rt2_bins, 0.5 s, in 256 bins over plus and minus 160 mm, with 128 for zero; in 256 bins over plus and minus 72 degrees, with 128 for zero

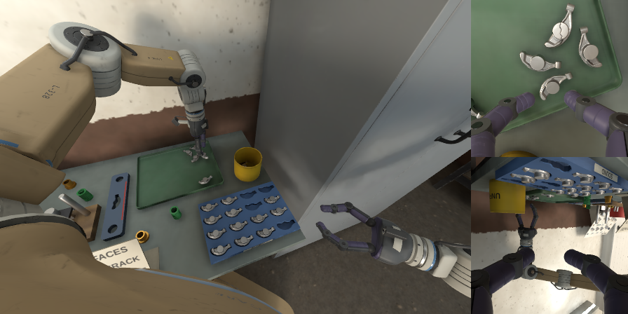R 340 -91 948, 8 98 -18, -100 8 0, 30, tips 0 -24 146, 0 23 146. L 479 355 877, -1 0 -100, 92 38 -1, 30, tips 0 24 146, 0 -23 146. Base. Head 25 47. Camera 96 33 1347, 62 29 -73, 42 -91 0

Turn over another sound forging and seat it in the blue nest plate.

0 128 128 128 128 128 128 192 128 128 128 128 128 128 129 127 115 128 128 128 194 128 128 128 128 128 128 128 128 128 128 128
